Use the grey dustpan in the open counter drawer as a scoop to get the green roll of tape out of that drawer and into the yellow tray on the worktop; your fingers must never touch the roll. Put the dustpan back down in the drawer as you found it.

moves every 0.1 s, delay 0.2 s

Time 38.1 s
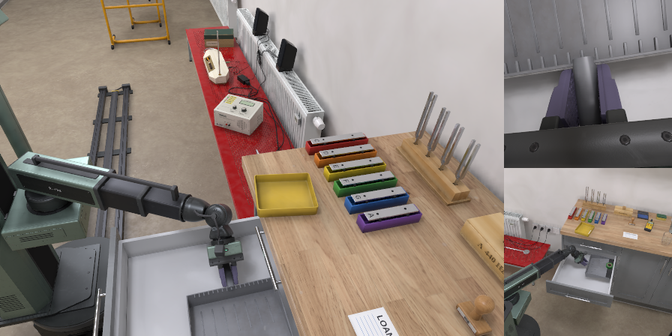C540 R487724391518565426403501476022e454693433

R482484493489500497500
R482486494491500498500
R485488494493500498500
R489490496494500498500
R494490497494500499500
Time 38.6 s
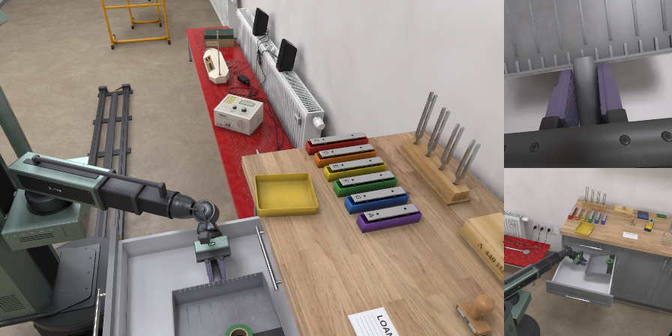C540 R478716387521547414403500476022e445693436

R498491498494500499500
R500492498494500498500
R501492498494500498500
R501492498495500499500
R500492499496500499500
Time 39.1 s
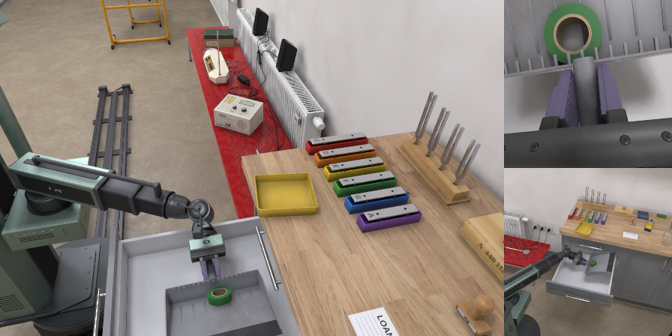C540 R476712386522538410403501476022e441693437

R500493499496500499500
R500494499
R500496499498500500500
hold
hold
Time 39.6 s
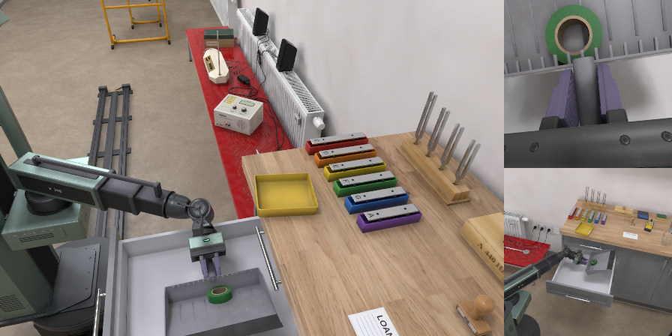C540 R476709385523533408403500476022e441693437

R500498501
R500494501e500496501
R500487500e500488500
R500480500e500482500
R500474500e500479501
R500470500e499478501
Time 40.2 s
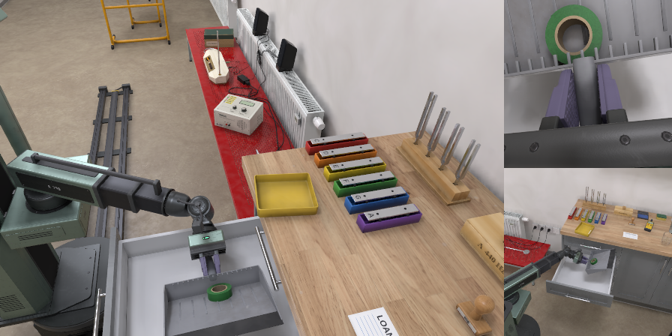C540 R477706385523532408403500476022e442691437

R500471500e499478501
R499473500e500478501
R499474500e500478500
R500474500e500478500
R500474500e500478500
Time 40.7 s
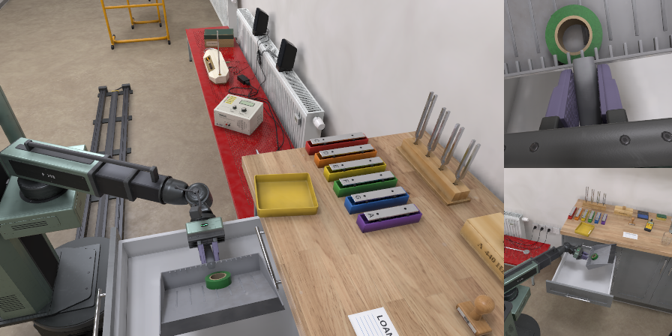C540 R476692385523531408403500476022e441679437

R500478500e500478500
R500485500e500483499
R500493500e500493500
Re500499500
hold
